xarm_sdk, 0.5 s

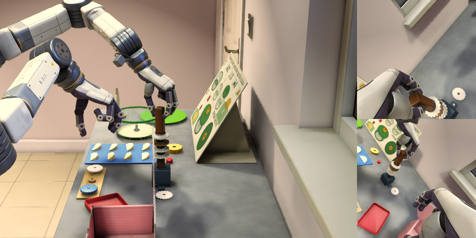R 447 -127 266, 0 0 -100, 91 42 0, 58, tips 15 10 124, 24 83 126, 6 83 125, -10 40 66, -21 39 60. L 598 101 227, 0 0 -100, -95 30 0, 18, tips 15 -31 123, 24 -63 125, 6 -64 124, -10 -43 56, -22 -42 51. Base. Camera 622 -1368 736, 2 94 -34, 100 -2 0
right.set_servo_cartesian([447.3, -126.7, 265.9, 179.8, 0.1, 115.1])
right.set_gripper_position(515)
right.move_thumb(15.2, 10.2, 124.3)
right.move_index(23.6, 83.4, 125.6)
right.move_middle(6.0, 83.3, 125.2)
right.move_ring(-9.9, 40.4, 66.0)
right.move_little(-21.2, 39.0, 59.7)
left.set_servo_cartesian([598.2, 100.6, 227.3, -180.0, 0.0, -107.7])
left.set_gripper_position(160)
left.move_thumb(14.9, -30.6, 123.3)
left.move_index(23.5, -63.3, 124.9)
left.move_middle(6.4, -64.2, 124.3)
left.move_ring(-10.0, -42.6, 55.7)
left.move_little(-21.9, -42.1, 50.9)
base.move(0.0, 0.0, 0.0)

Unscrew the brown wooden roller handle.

right.set_servo_cartesian([447.8, -126.4, 266.1, 179.8, 0.1, 115.1])
right.set_gripper_position(518)
right.move_thumb(15.3, 9.9, 124.3)
right.move_index(23.5, 83.1, 125.6)
right.move_middle(5.9, 83.5, 125.2)
right.move_ring(-10.0, 40.8, 66.1)
right.move_little(-20.5, 39.0, 59.7)
left.set_servo_cartesian([599.4, 100.8, 227.4, -179.6, -0.1, -44.7])
left.set_gripper_position(27)
left.move_thumb(17.0, -48.7, 117.3)
left.move_index(22.4, -55.0, 122.6)
left.move_middle(5.5, -55.1, 120.4)
left.move_ring(-10.5, -42.1, 55.9)
left.move_little(-21.2, -41.3, 51.4)
